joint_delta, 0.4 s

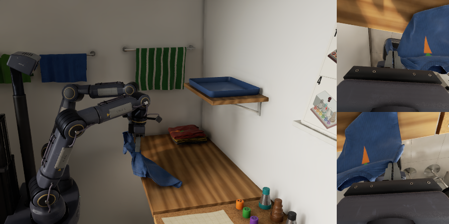R joints -14 25 12 66 -21 102 29, 462 -146 191, -9 0 -100, -7 -100 0, 2. L joints -36 26 -16 67 -11 98 24, 463 114 189, -5 0 -100, 7 -100 0, 3. Torso joints 360. Base. Camera 303 -1449 729, 22 94 -27, 97 -23 -1

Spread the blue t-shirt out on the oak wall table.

R517498503564556550491499 L513487510569535548482498 B500500500
